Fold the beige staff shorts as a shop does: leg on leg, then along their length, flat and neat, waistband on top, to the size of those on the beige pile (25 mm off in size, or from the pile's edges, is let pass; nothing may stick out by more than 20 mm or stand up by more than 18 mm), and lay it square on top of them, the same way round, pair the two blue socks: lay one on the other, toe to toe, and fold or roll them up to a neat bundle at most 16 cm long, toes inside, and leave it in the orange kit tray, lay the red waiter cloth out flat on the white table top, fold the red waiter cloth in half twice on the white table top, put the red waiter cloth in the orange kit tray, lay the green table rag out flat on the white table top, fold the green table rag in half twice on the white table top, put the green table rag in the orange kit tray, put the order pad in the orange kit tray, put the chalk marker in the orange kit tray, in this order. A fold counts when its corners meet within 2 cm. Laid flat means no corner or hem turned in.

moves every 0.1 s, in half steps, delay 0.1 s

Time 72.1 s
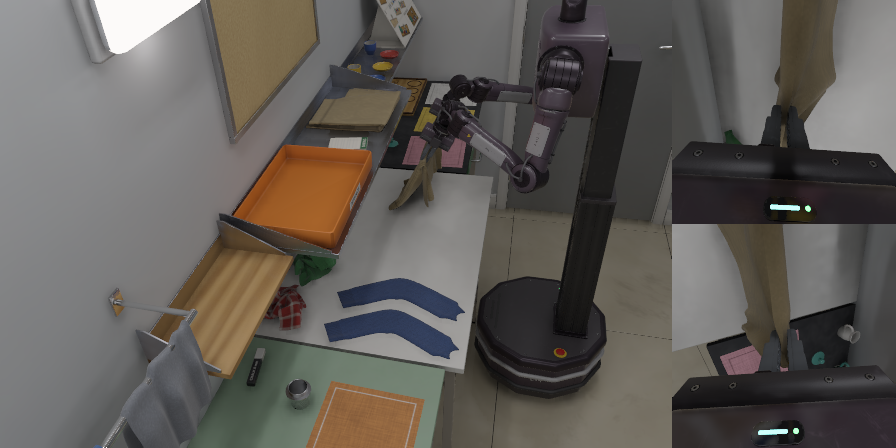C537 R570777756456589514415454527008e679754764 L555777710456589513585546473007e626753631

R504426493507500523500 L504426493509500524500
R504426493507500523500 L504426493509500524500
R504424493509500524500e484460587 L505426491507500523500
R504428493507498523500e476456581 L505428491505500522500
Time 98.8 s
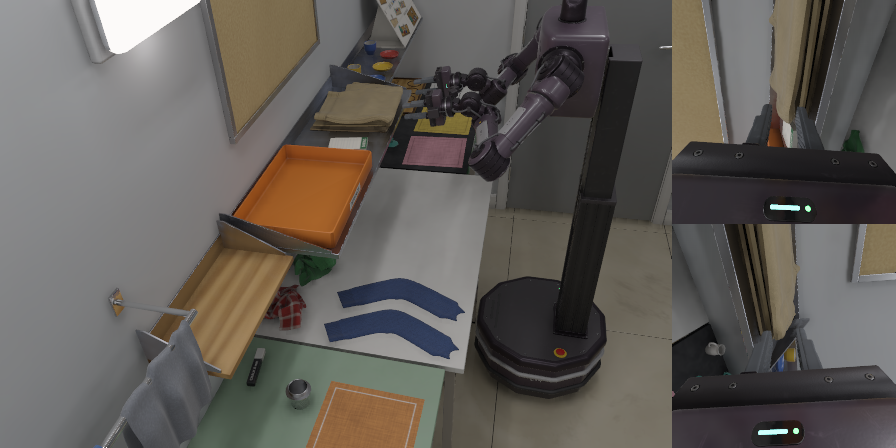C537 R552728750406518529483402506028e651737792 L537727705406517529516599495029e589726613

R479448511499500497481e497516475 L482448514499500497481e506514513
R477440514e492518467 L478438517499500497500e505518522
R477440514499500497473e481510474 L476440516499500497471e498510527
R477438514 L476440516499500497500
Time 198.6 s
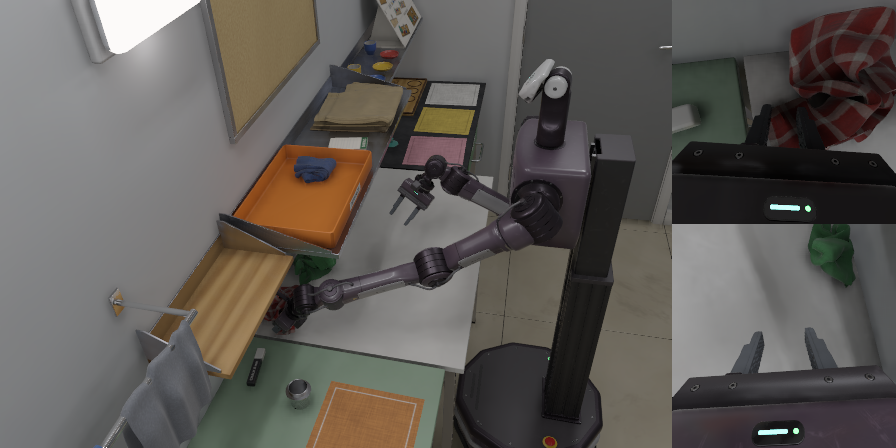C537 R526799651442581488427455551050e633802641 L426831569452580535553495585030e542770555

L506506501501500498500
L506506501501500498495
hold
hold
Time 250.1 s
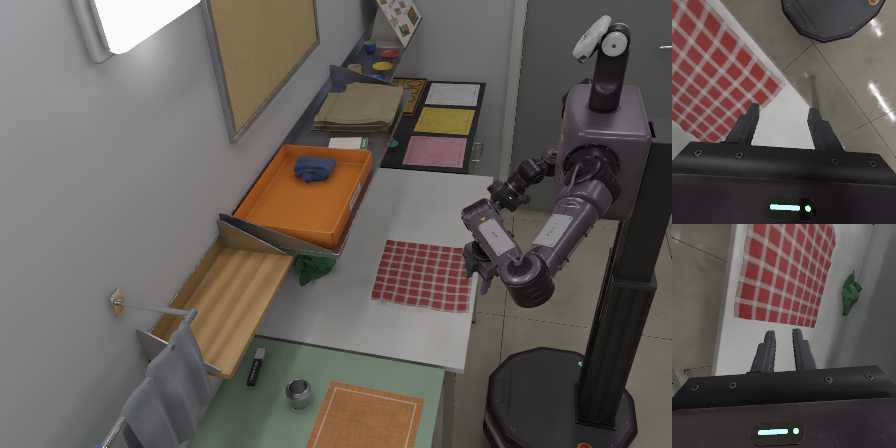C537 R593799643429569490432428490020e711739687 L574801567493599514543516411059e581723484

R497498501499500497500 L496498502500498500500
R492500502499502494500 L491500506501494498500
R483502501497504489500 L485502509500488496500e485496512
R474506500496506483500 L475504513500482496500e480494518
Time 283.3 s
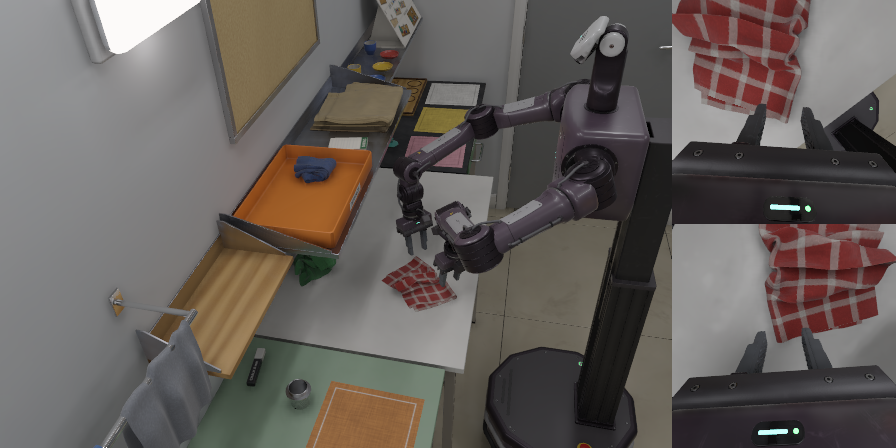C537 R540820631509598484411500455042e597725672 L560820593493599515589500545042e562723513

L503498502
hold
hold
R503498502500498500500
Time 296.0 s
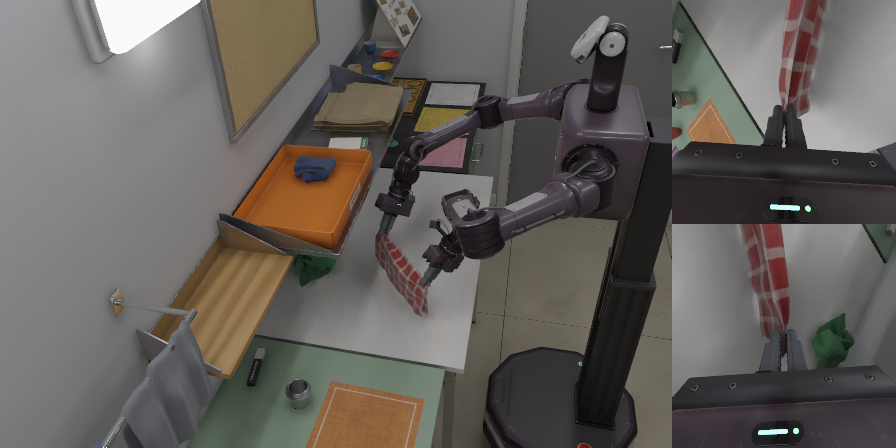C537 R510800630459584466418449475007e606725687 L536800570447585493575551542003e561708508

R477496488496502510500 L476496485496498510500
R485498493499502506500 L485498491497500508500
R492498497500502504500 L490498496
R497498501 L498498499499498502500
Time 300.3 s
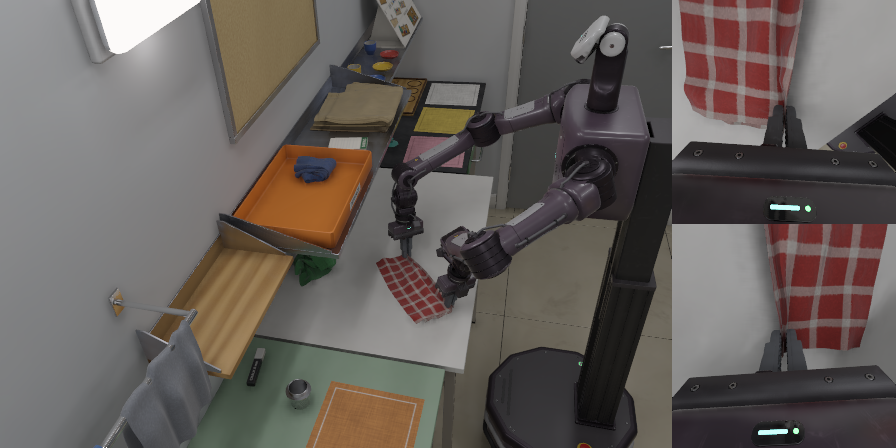C537 R532831639499598480408492462007e598730668 L557831578485598513591509541003e565721506

hold
hold
hold
R510500504499500506500 L508500503498500503500
R515498507495502511500 L514500504495498509500
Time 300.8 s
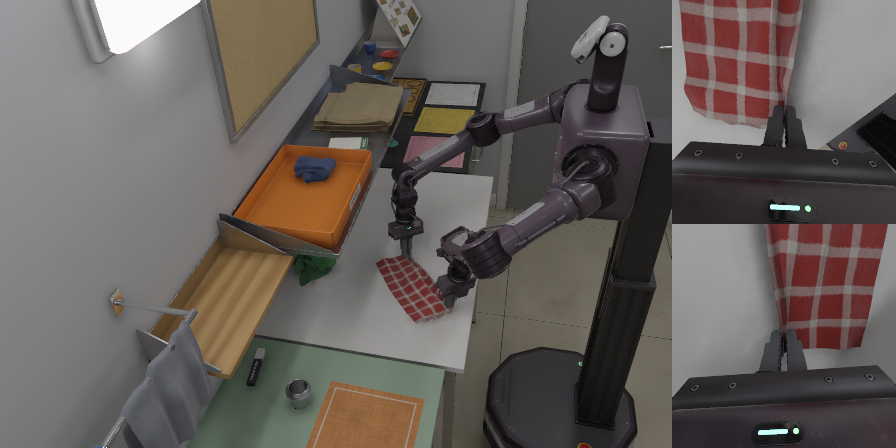C537 R532831639499598480408492462007e598730668 L557831579485598512591509541003e565721506

R518498509493504515500 L519498507493498515500
R518496509493504515500 L519496507492498516500
R515496507494502513500 L515498507494498513500e490506527
R511498505496502510512 L510498504496498510515
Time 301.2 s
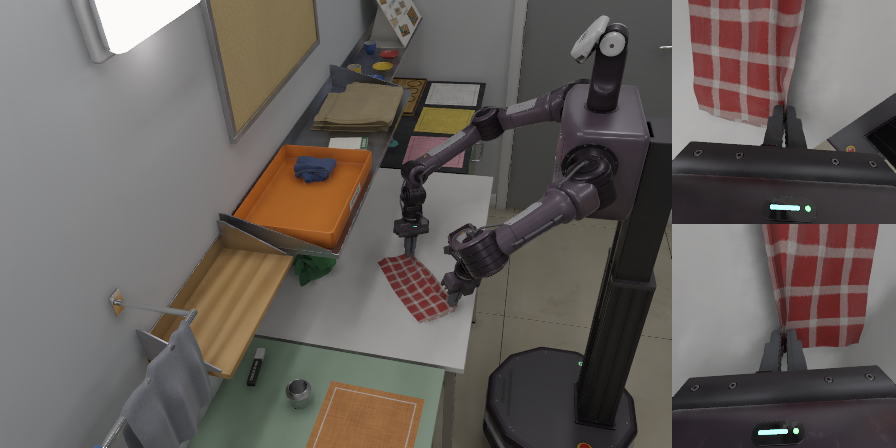C537 R535831641490597476408481465007e605732681 L560831580475597508589519541003e564723510

R508496503499502506500 L506496501
R506496501499500502526 L507498500499500502529
R511494502 L511496502500500500500
R517494503500500500520 L516494505500500500535
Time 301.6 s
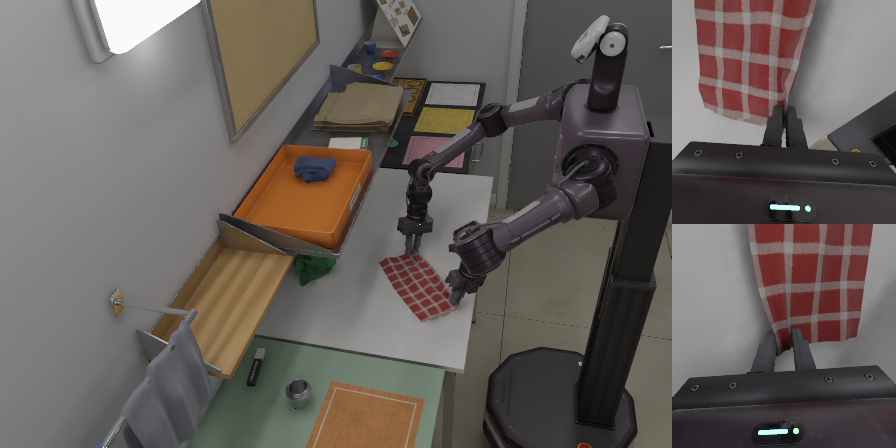C537 R536831641485596475409477466026e609733686 L562831580471595506588524542011e563724513

R518494504 L516494508
R517494506500500500508 L516494508500500500514
R516494508 L515494507
R517494506 L516494505
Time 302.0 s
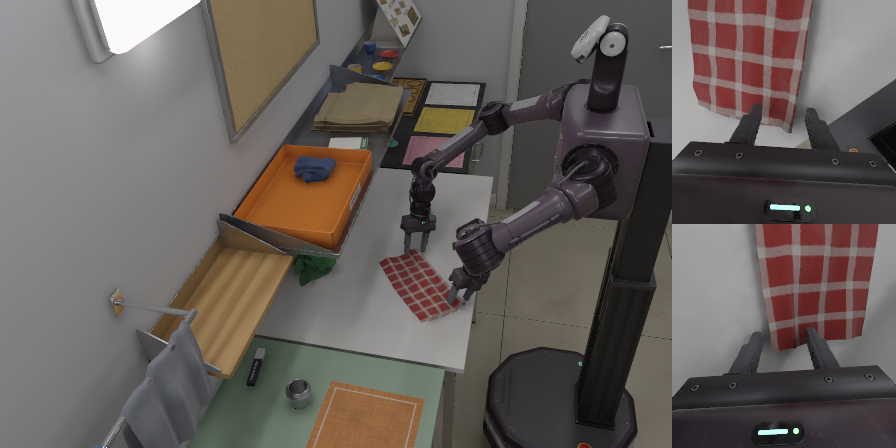C537 R539829643485596475409477466054e612732690 L565830582471595506588524542054e563725514

R516492505 L516492505
R514486504500500500496 L515486507500500500496
R516476505 L517476506
R517466506500500500492 L517466506500500500492
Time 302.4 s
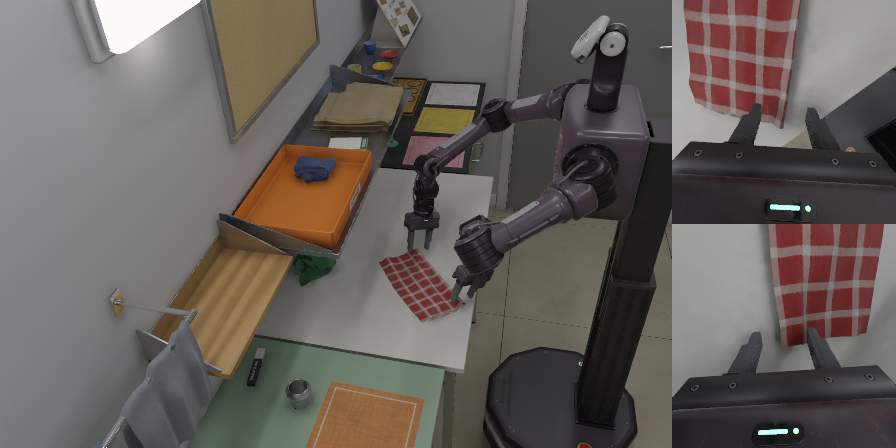C537 R542828644485596475409477466054e614731693 L568828583471596506588524542054e563726515

R515458507 L513458506
R511454505 L510456504
R506470501 L506472501
hold
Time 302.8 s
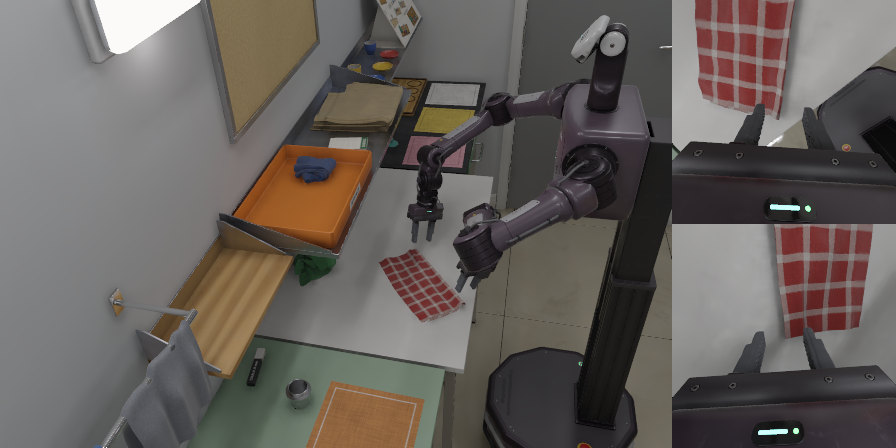C537 R545819645485596475409476466046e617728697 L571819584471596507588524542046e562724516

hold
hold
hold
hold
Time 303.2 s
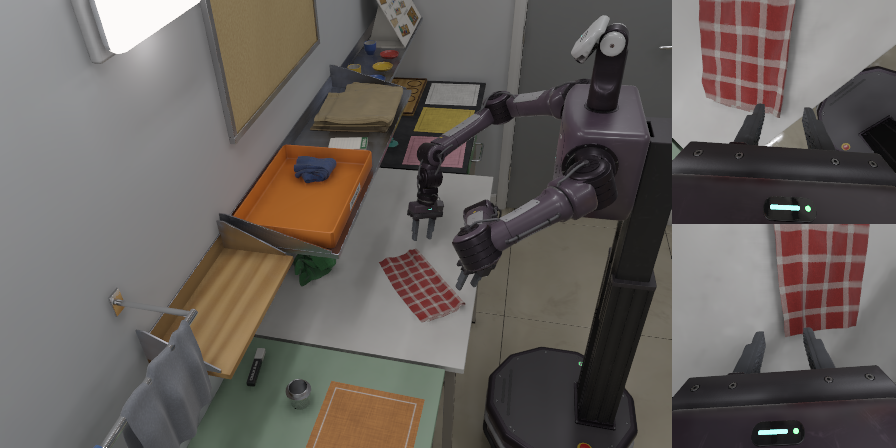C537 R545818645485596475409477466046e617728698 L571818584471596506588524542046e562724516

hold
hold
R502498497 L501498498
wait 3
R498498499501496503500 L498498499497502501500e495492509
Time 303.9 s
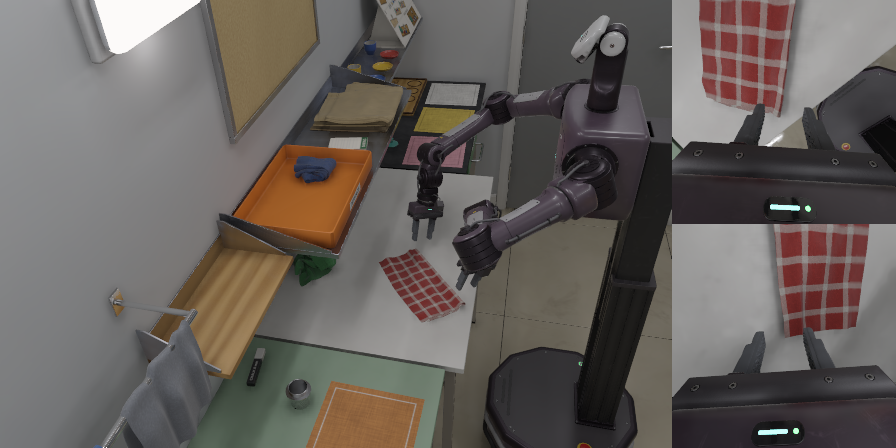C537 R545818645485596475409477466046e617728698 L571818584471596506588524542046e562724516

R495498497502492504500 L495496497496508500500
R489496495506486506500 L489494495493514500500
R484492492509480508500 L482494491488520500500
R479490489510476511500 L479494489486526500500
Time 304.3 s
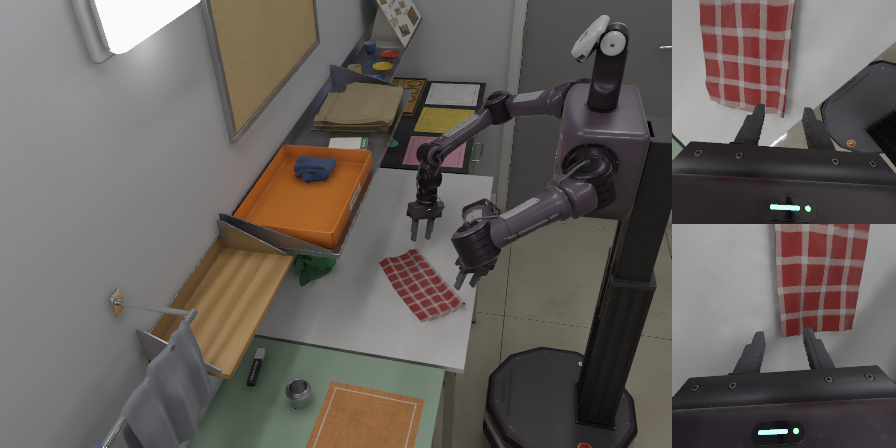C537 R544818644484596476412475460046e616727697 L569818584471596505590525536046e561722517

R477492488511472512497 L475492487483530501497
R476492490513472513500 L472492488481530500500
R474492489513472513500 L474492489481530500500
R476494490511472512500 L474494489483530501500
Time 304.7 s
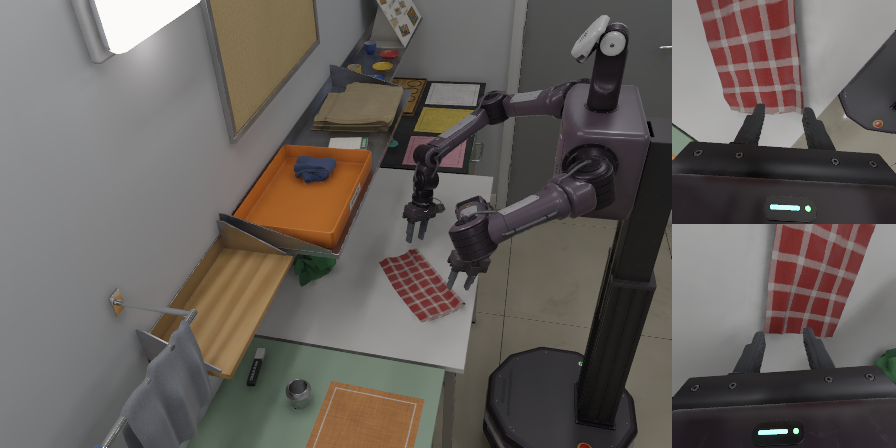C537 R538816642480596481424472441046e612725694 L563817581472596499595528512046e560718519

R475494487510470514500 L472496488483530501500
R476496490512470515500 L472496488483530501500e493484515
R477498488513472513500 L474498489484530499500e494482517
R476498490511472512500 L473498490484530499500
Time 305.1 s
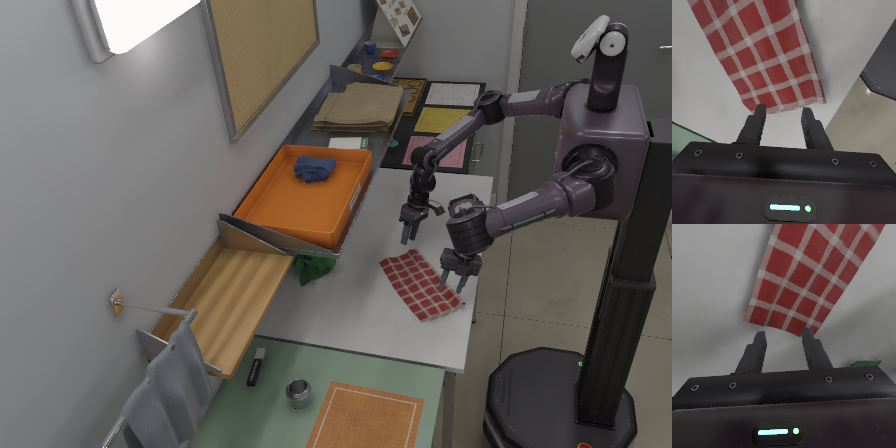C537 R532816640475595484443472423043e608723691 L557816579470595493595529486043e558715521

R474498489511470512497 L472500488483530501500
R476502490513472513500 L472502488483530501497
R475502487512472515500 L472504488483530501500
R476504490510472514500 L474504489483530501500
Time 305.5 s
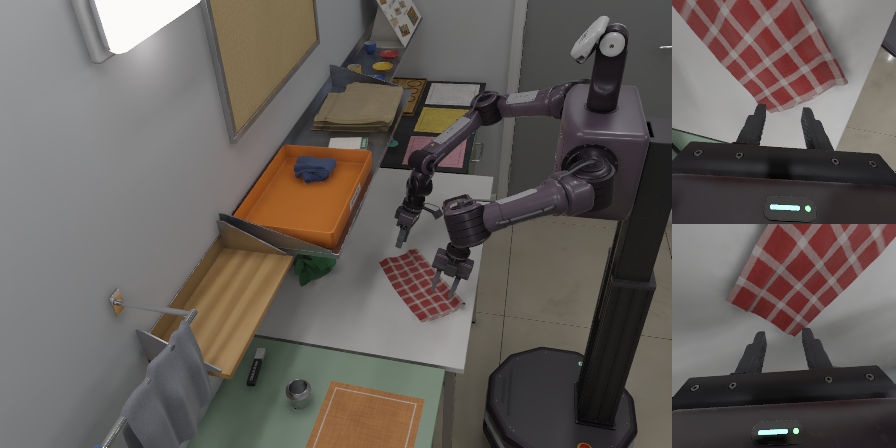C537 R526816637469594487464476410043e604722687 L550816576468594488589525461043e557712524

R474506489511470512500 L474504489483530501500
R476508490513470513500e483492475 L474508489481530500500
R477508488512472515500 L471510489483530501500
R476508490510472514500 L472510488483530501500
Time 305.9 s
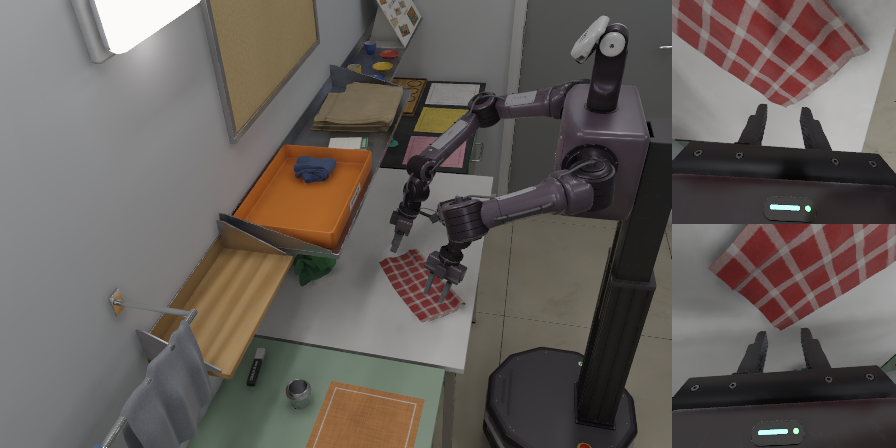C537 R520818635463592488488482402040e601721683 L544818574464592483577518438040e557711527

R477512488511470512500 L474510489483530501500
R476512490513472513500 L474512489483530501500
R476512490511472512500 L471512489484528499500
R480510490510474511500 L476510490486526500500
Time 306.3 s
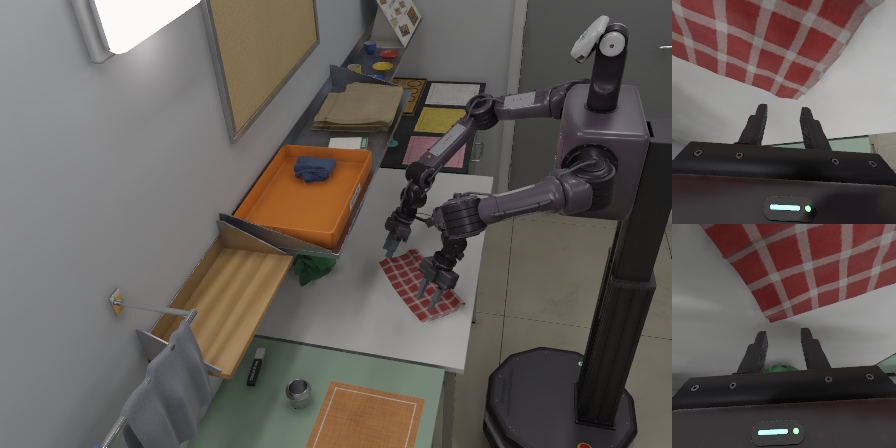C537 R514821633457589487511491401040e599721678 L537821571459589479560509421040e556711529

R484508492510478511500 L481508493487524502500e503514499
R490506494506484509500 L487506494490516501500
R494504499502492504500 L494504494496508500500
R498500499501496503500 L498500499497504501500
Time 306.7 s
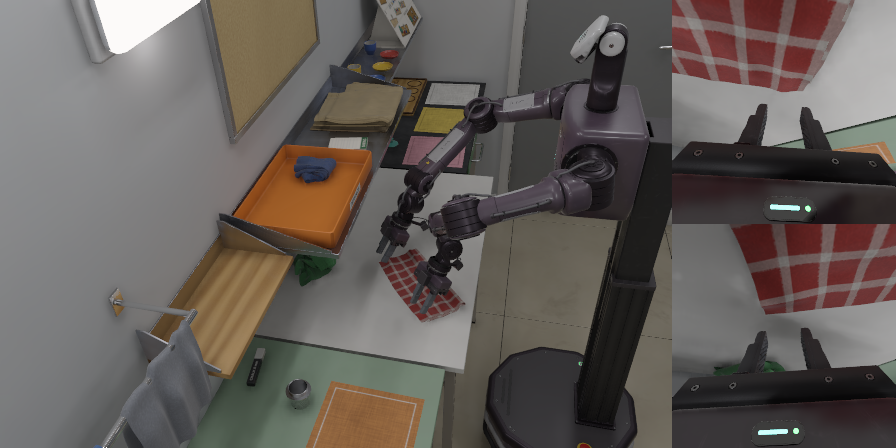C537 R509823631453587486528500404040e597721675 L532823569456587478546501411040e556712530

hold
hold
hold
hold
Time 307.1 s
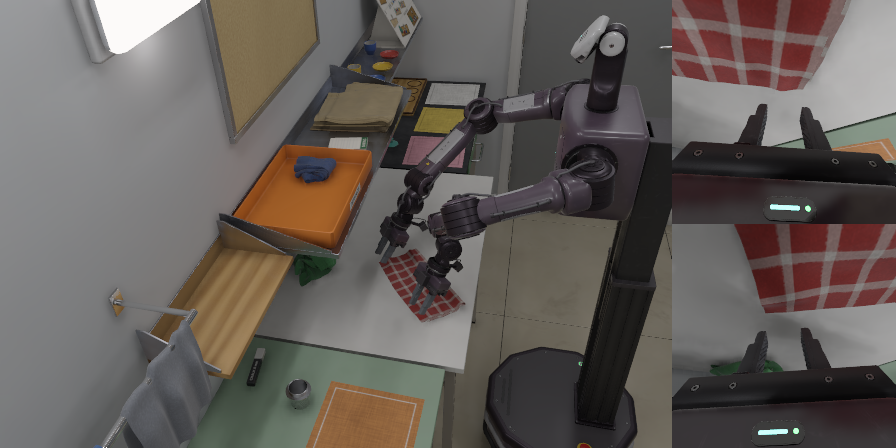C537 R509823631452587485530500404040e597722674 L532823569455587478544499410040e556712530

R503498499
R504508498 L502508501
R506524494 L501526506
R506532494 L500532507e506534506
R504528498 L500528504e508536495
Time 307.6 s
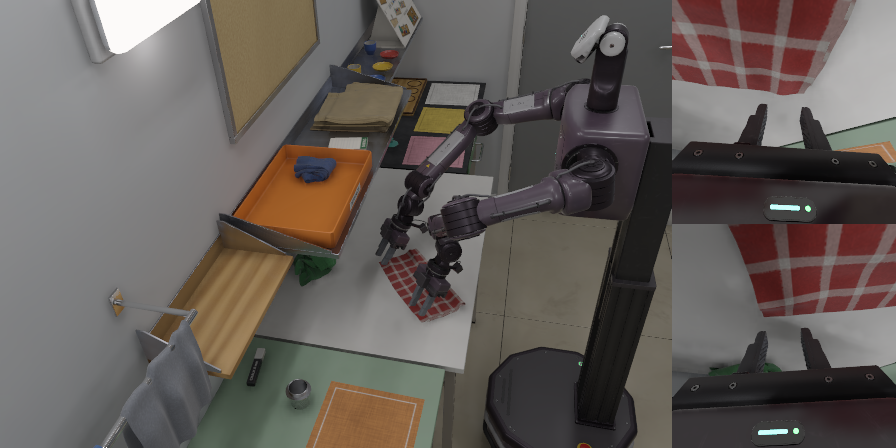C537 R509826630452587485530500404040e597723673 L532826570455587478544500410040e557714531

R503522499 L501522498
R503516499 L503516499
R503508499500500500500 L503508499
L504504500
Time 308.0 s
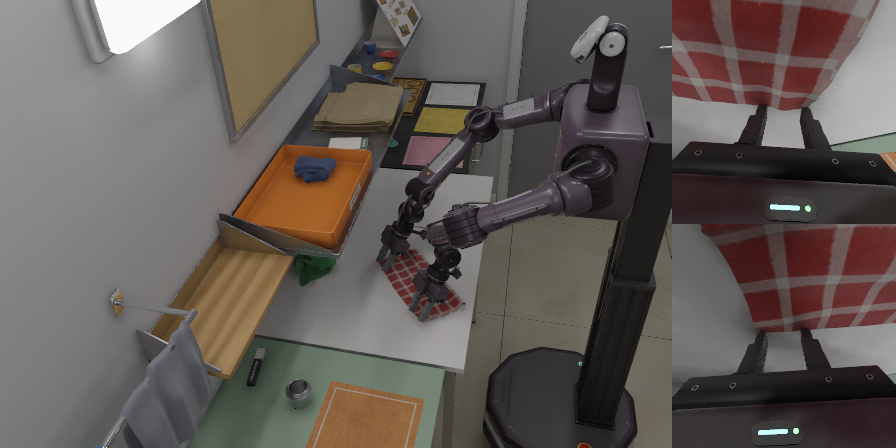C537 R509832630452587485530500404040e597727670 L531831570455586477544500410040e558719531

hold
hold
R502502501501500498490 L503504499501500498490
L503504499501500498490
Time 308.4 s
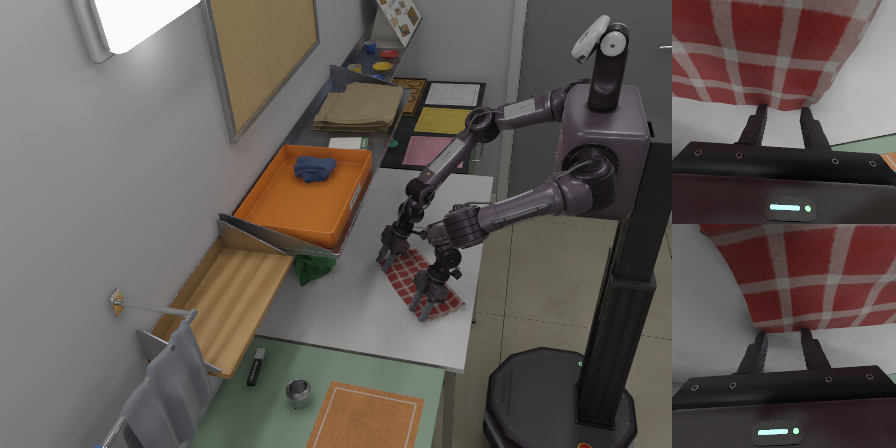C537 R509832630452587485530500404040e597727669 L531831570455586478544500410040e558720531

L503504499501500498490
R503502502
L504504498498500499500
hold
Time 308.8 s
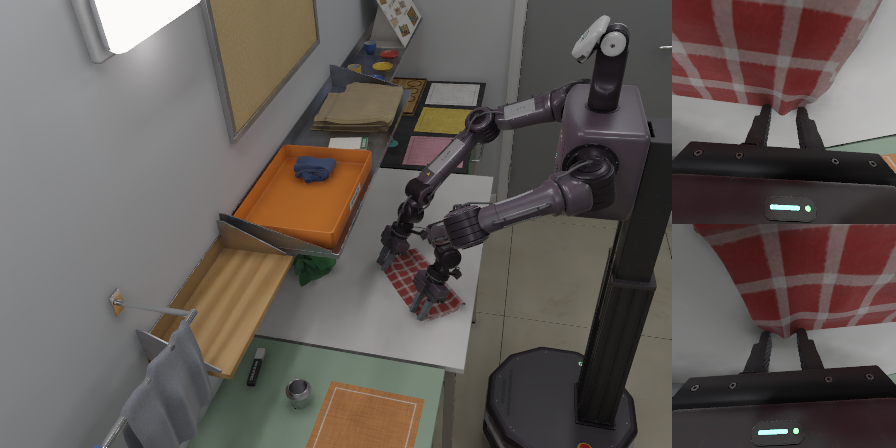C537 R509832629453587485530500405030e597727669 L531832570455587478544500410030e558719530

R503502502502500501492 L502504501500500500493
R504502498 L501504503
R505502496500500500492 L501504506499500497490
R506502494 L500504507499500497490
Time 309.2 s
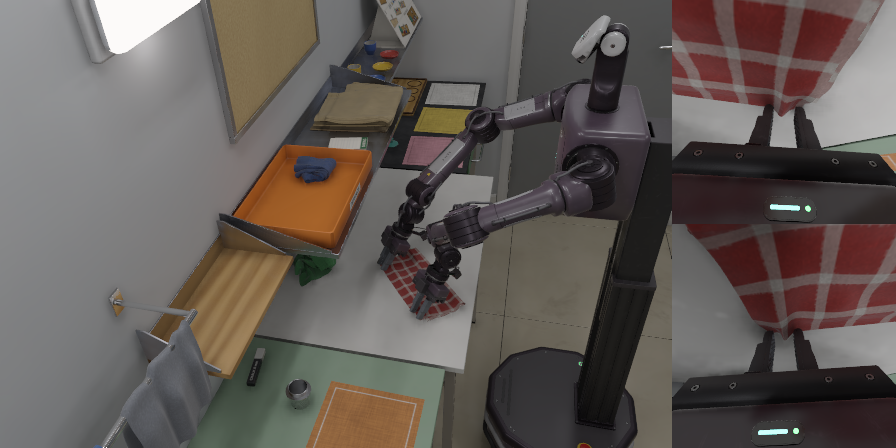C537 R509832628452587485530500405016e597727669 L531831571455586478544500410020e558720531

R505502496 L497504508
R507502493 L499504506500500500500
R505502491 L501504506
hold
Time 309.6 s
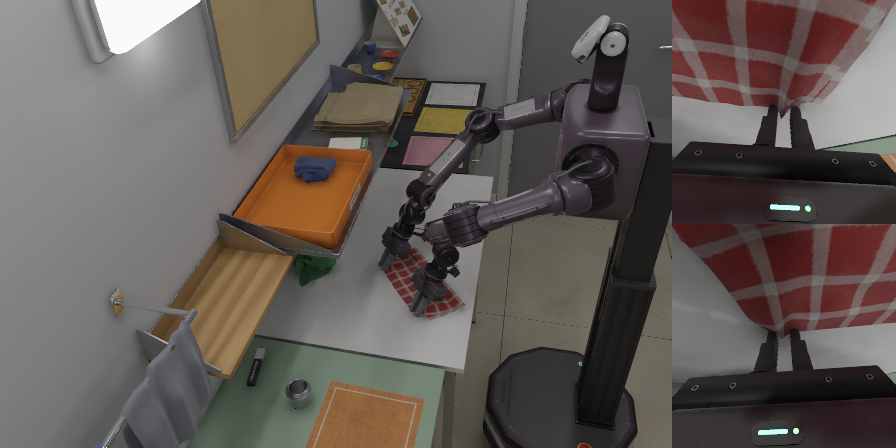C537 R510832627452586485530500405015e597727669 L530832573455586478544500410014e558720533

L502504501
R504502500500500500493 L502504501500500500493
R504502500500500500493 L502504501500500500493
R503502499501500498493 L502504501501500498493
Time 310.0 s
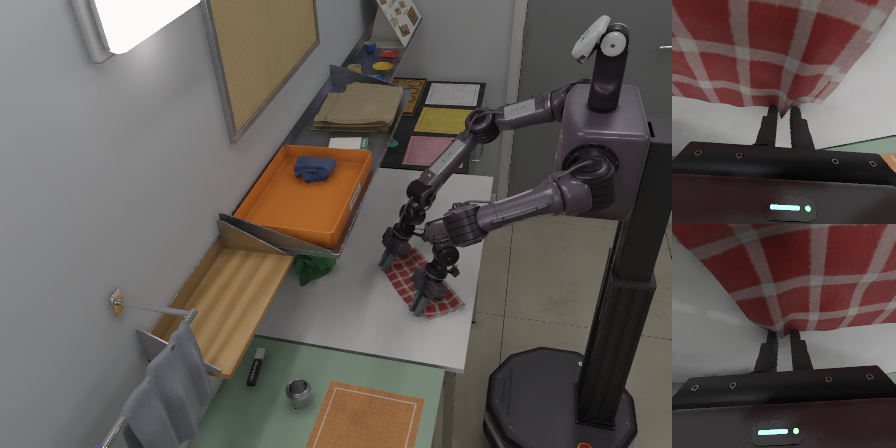C537 R510832627452586485530500405015e597727669 L530831573455586478544500410014e558720533

hold
L503504499500500500495
hold
R503502502500500500495
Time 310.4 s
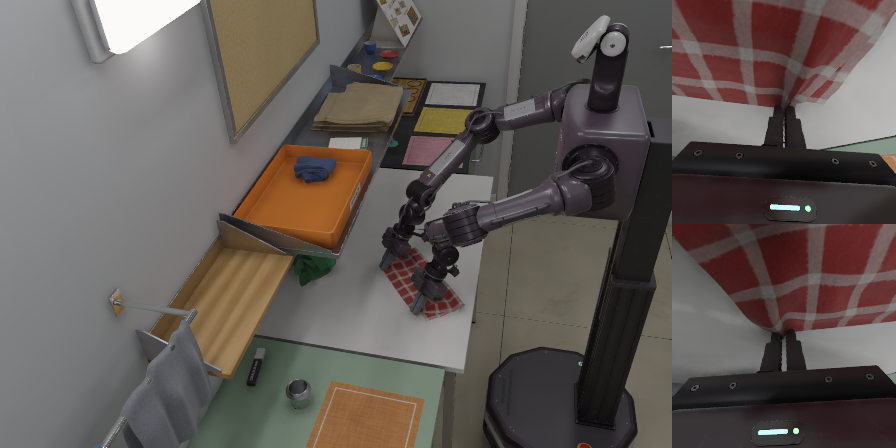C537 R510832626453587485530500405005e597727668 L530832573455586478544500410002e558720533

hold
hold
hold
hold
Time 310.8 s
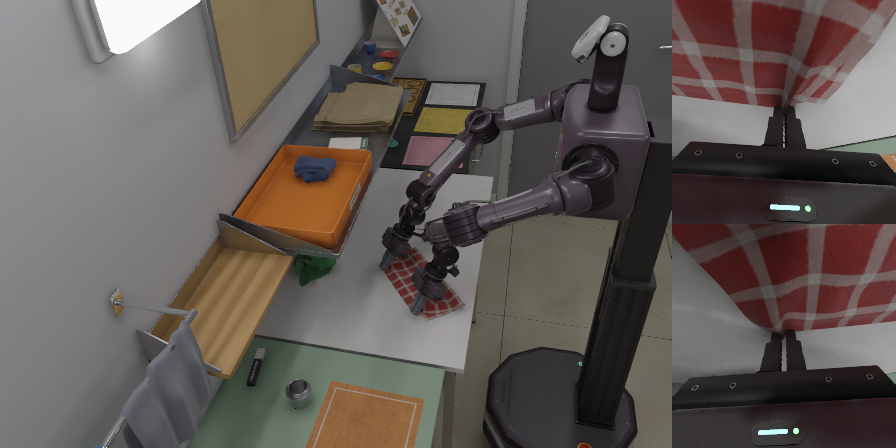C537 R510832626452587485530500405004e597727668 L530832573455586478544500410002e558720533

hold
R503502502
R504502500 L502504501
R505502496 L501504503
R506502494 L500504504
R506502494 L499502506
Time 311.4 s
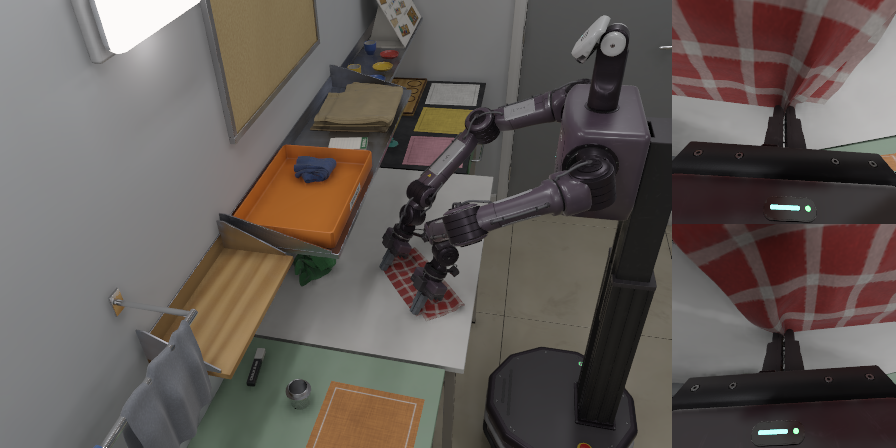C537 R510832626452587485530500405002e597727668 L530832574455586478544500410002e558720534

R505500496
hold
hold
hold
hold
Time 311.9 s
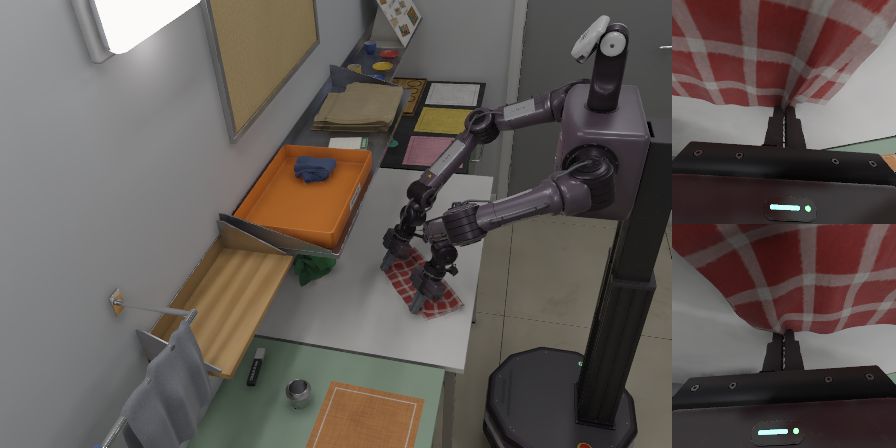C537 R511832625453587485530500405002e597727668 L529831574455586478544500410002e558720534

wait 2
R504494500 L504496500
R506486501 L506488501
R507472504 L508472503
R511458505 L512458503
R517450506500498500500 L518448504
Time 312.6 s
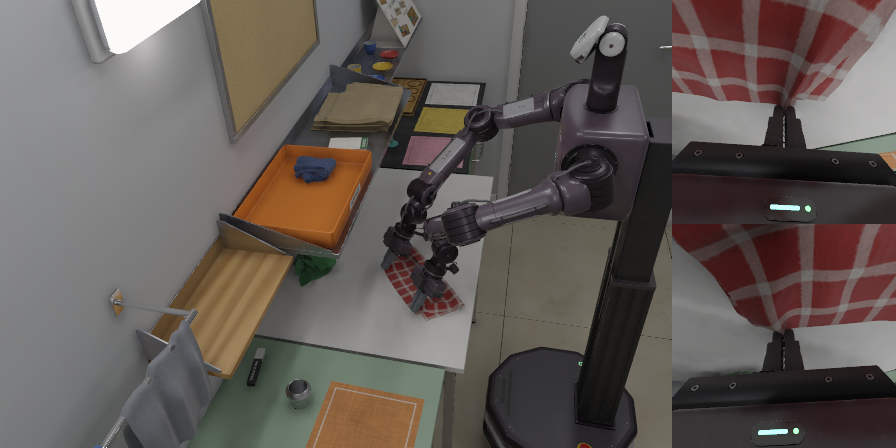C537 R511829625453587485530500405002e597725671 L530829575455587478544500410002e557719533

R519446507500496500500 L522446506
R521446508499496502500 L525446509499500502500
R525446509498496503500 L529446511498502503500e494474513
R530448509498496503500 L530448512e492458528
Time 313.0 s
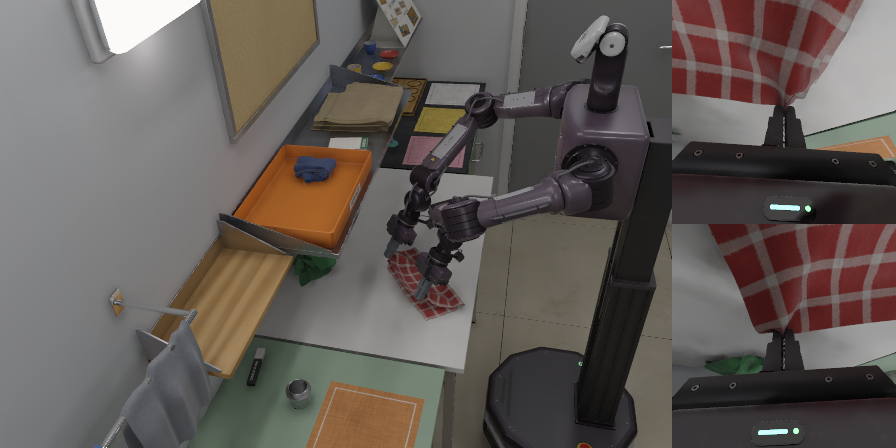C537 R515818627452586484532500405002e598718679 L534817576455586478544500410002e557714531

R531450510500496504500 L534450514498502503500e494450541
R533454511500496504500 L535452515497502505500e494446551
R537456513498496503500 L538454514497502505500e499444558
R540458515497496505500e527472540 L542458516497502505500e503446563
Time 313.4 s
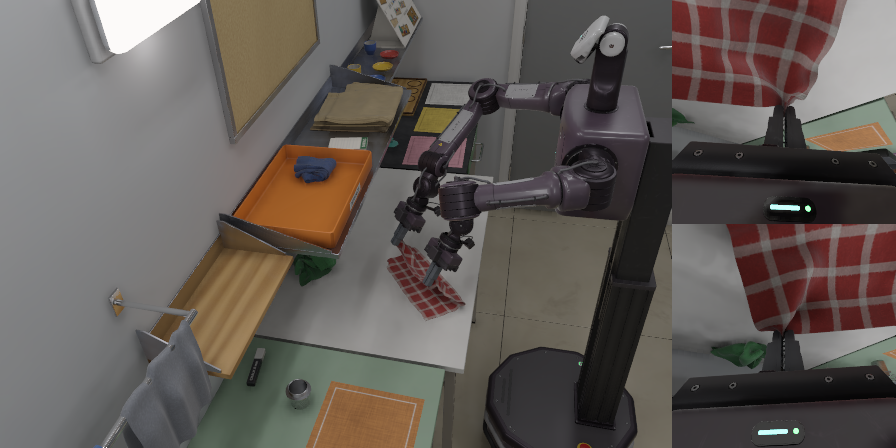C537 R521807629450585482535501406002e603711689 L541806579451585478542500409002e555703539

R542460516497496505500 L544462516497502505500e512446568
R544466516497496505500 L546466517497502505500e520450578
R544470516497496508500 L547472520496502507500e524458579
R542476516497496508500 L545478518496502507500e527468573
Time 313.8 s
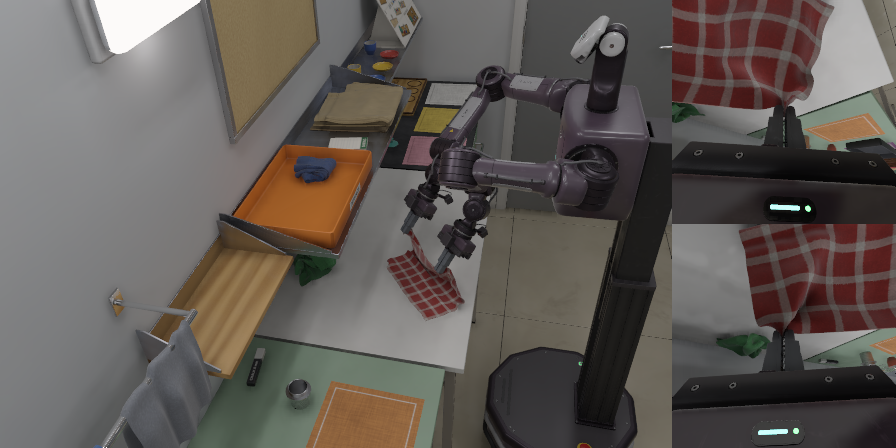C537 R530798633447582479537500407002e611705699 L550798582448582477540500408002e558691555

R538484514497498505500 L540484515497502505500e528474562
R528490508498498503500 L529488511498500503500e522482544
R517492503 L518494504499500502500e515490528
R507496500 Le507494511
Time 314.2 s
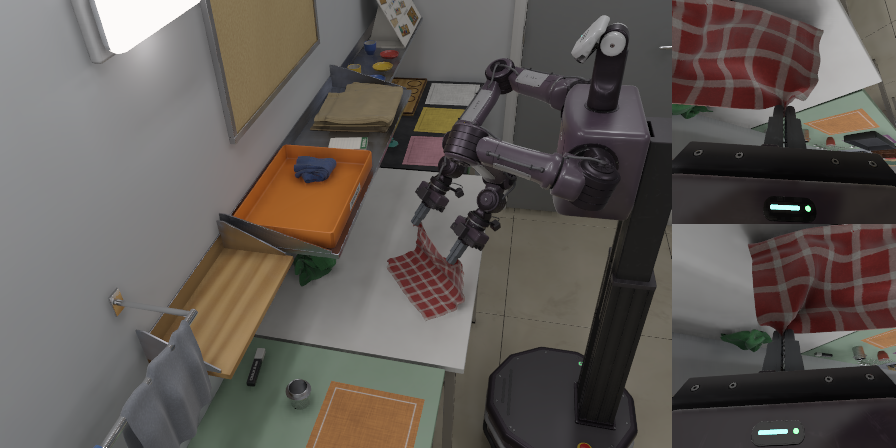C537 R538794636444579476539500408002e619704706 L559794586444579476539500408002e564685569

L502500497
hold
hold
R503498499499500502500
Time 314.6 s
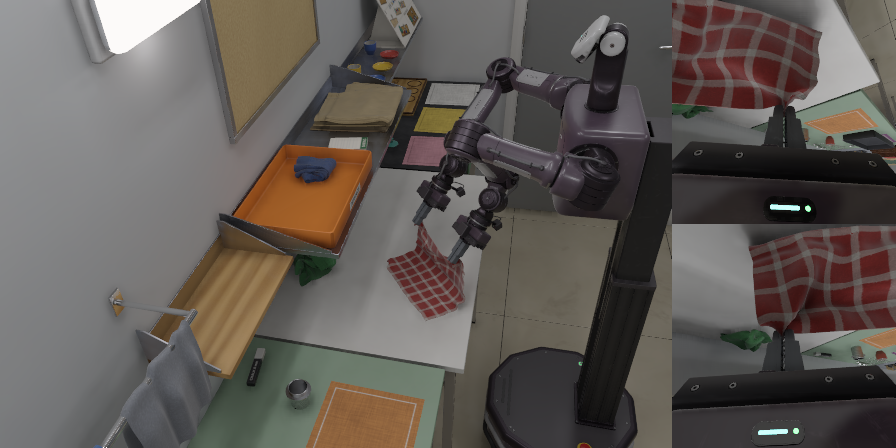C537 R539794636444579476539500408002e620703706 L559794586444579476539499408002e565684570

hold
hold
hold
hold
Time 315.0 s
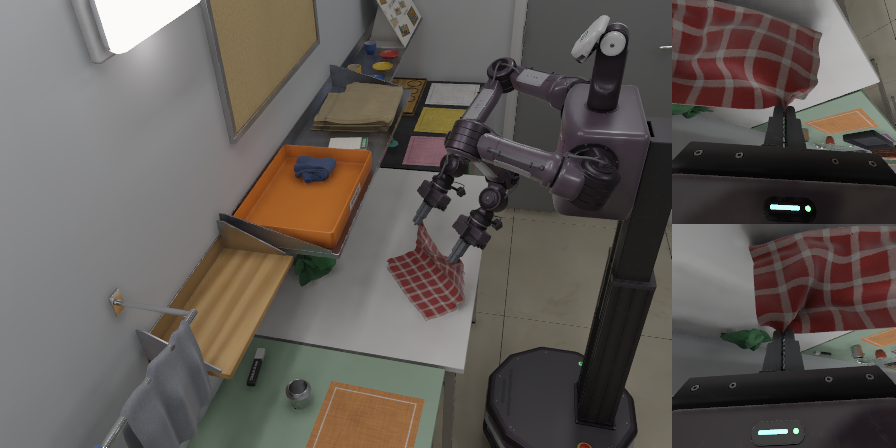C537 R539794637444579476539500408002e620704707 L559794587444579476539500408002e565684570

hold
R499494497 L503494499501500503500e506492509
R496486495501498503500 L501486498500500504500e510482511
R493472493499500506500 L496474495497500505500e516468512
R491462492497502508500 L489464491496502507500e524454515
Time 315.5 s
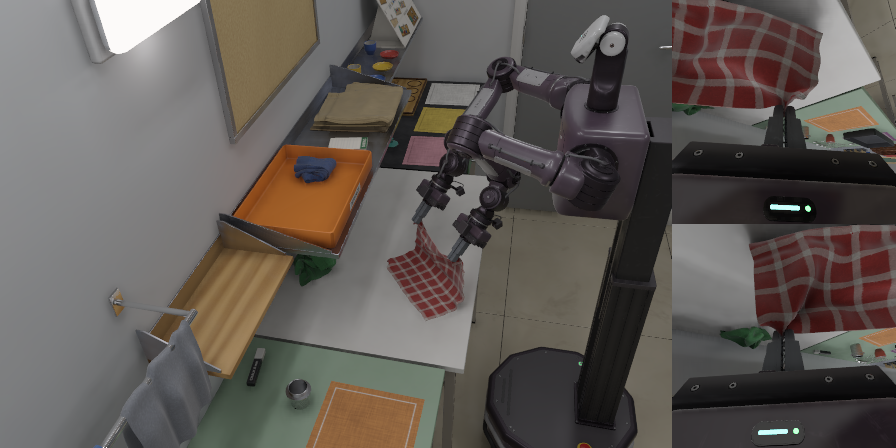C537 R538792636443578475540500408002e620703707 L559792587442578475539500408002e566683572

R488454493496502510500 L483454489496502510500e528448512
R487448490495504511500 L481448488496504510500e524454503
R486448489495504511500 L478448486495504511500e525452501
R486448489495504511500 L476450485495504511500e529450502
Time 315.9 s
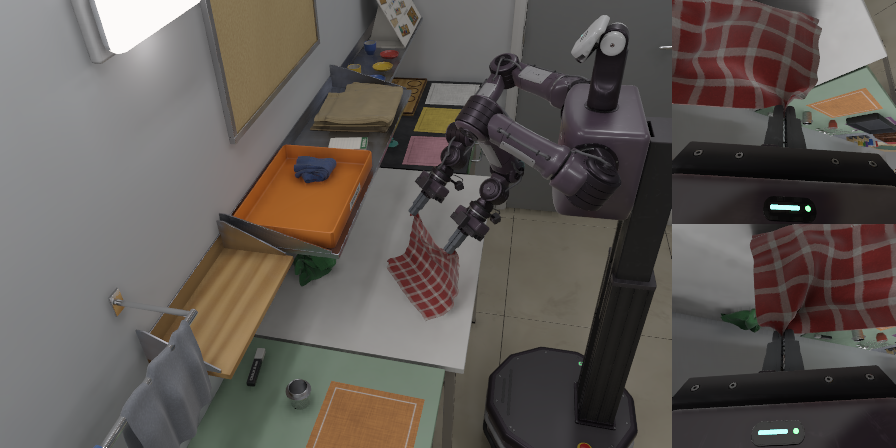C537 R535782635436573475537500407002e622701708 L555782585436573474537500407002e572672574

R484450488495504511500 L477450484495506511500e524458496
R484450488495506511500 L476450482495506511500e513466487
R485448486494506513500 L474450481497506512500e517464487
R484448483496506514500 L472448480496506514500e534456498
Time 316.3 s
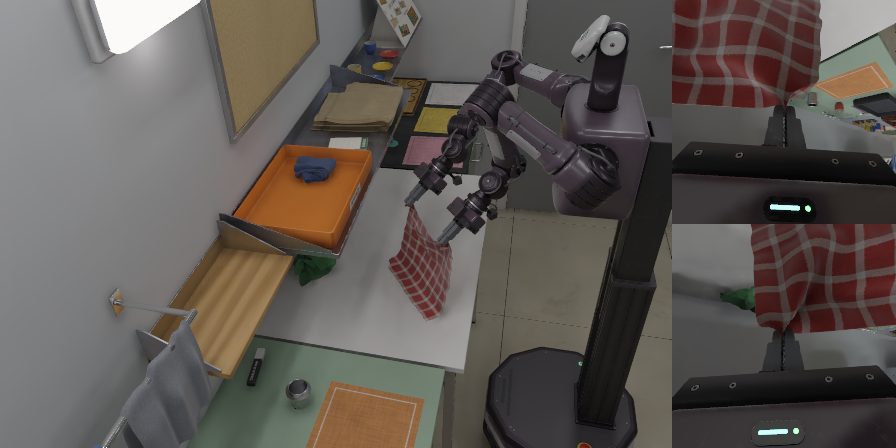C537 R531771633429566475534500406002e623698708 L549771582429566475534500406002e577662573

R483448482496506514500 L472448480496506514500e534458495
R483448482497506512500 L470450479496506514500e519466484
R480454483497508512500 L467454477495508511500
R478460479496508510500 L464460475496508510500
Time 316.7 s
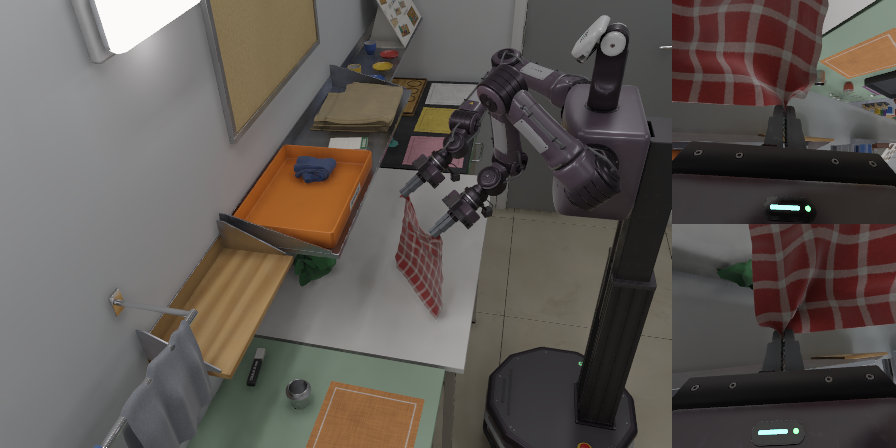C537 R527760630422558476529500404002e622697708 L542760578422558476529500404002e583653571

R473468476497506508500 L462468474499506509500
R470474477499506506500 L460474473497506508500
R468476476499508506500 L456478473499508506500
R466480474499508506500 L454480472500508504500
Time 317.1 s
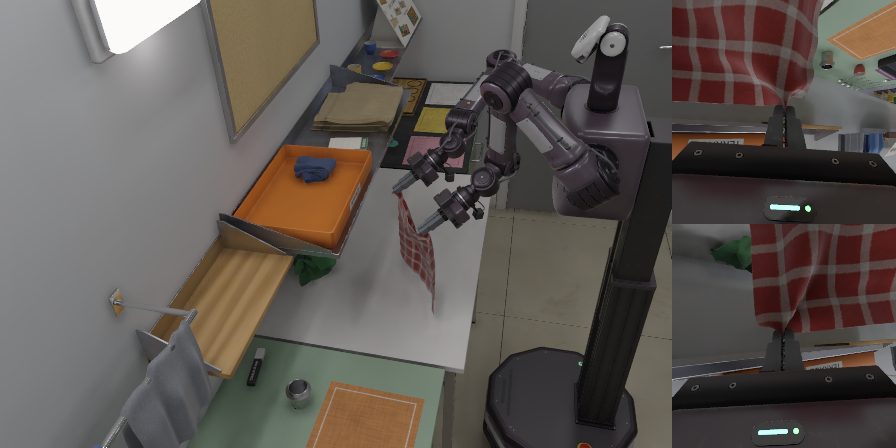C537 R521753625418553480524500403002e617696704 L533754573417552479524499403002e584649564

R465484473500506504500 L457484471500506504500
R470488477501504503500 L461488476501504503500e469506436
R480492483 L471492482501504503500e463514435
R486496489499502502500 L482498487e475514456
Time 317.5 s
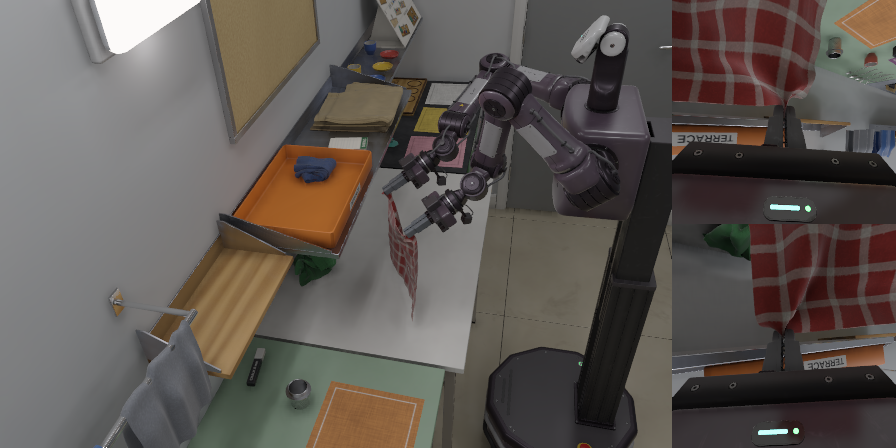C537 R513750620415551483520500402002e610696698 L523751567416551483520500402002e580647553

Le488508481
hold
L505496503
hold
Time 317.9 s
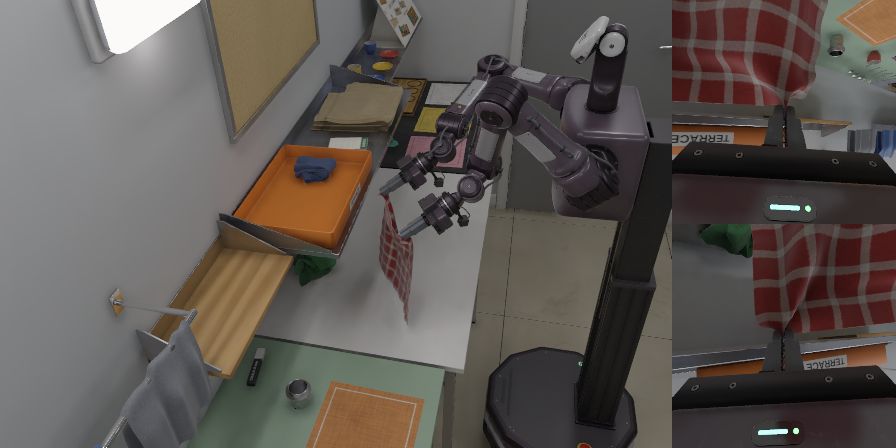C537 R512750619415550483520500402002e609696697 L522750566415550483519500402002e577649547

hold
hold
hold
hold
